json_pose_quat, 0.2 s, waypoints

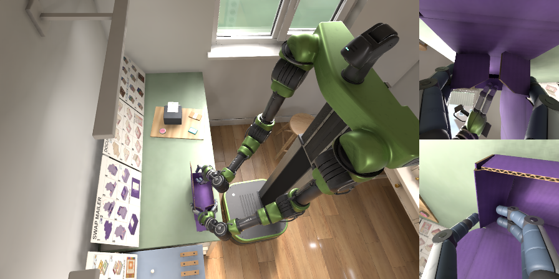R 470 -98 64, 37 -30 -88, -7 93 -35, 29, tips 0 -25 146, 12 21 147, -12 21 146. L 460 67 39, -9 -81 -59, 100 -9 -2, 120, tips 0 74 144, 12 -62 147, -12 -64 149. Base. Camera 591 453 1387, -15 -51 -85, -98 18 6
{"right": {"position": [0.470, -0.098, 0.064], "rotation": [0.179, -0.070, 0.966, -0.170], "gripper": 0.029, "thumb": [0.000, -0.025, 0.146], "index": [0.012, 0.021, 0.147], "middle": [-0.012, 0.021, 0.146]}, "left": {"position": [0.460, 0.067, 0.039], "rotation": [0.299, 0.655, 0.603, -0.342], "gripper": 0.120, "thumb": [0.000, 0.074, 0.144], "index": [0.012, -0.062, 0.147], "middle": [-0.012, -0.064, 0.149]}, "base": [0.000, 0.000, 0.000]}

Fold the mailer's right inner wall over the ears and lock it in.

{"right": {"position": [0.474, -0.097, 0.058], "rotation": [0.157, -0.194, 0.941, -0.230], "gripper": 0.014, "thumb": [0.000, -0.017, 0.144], "index": [0.012, 0.019, 0.146], "middle": [-0.012, 0.021, 0.147]}, "left": {"position": [0.458, 0.066, 0.037], "rotation": [0.297, 0.661, 0.598, -0.343], "gripper": 0.104, "thumb": [0.000, 0.061, 0.149], "index": [0.012, -0.046, 0.149], "middle": [-0.012, -0.058, 0.150]}}
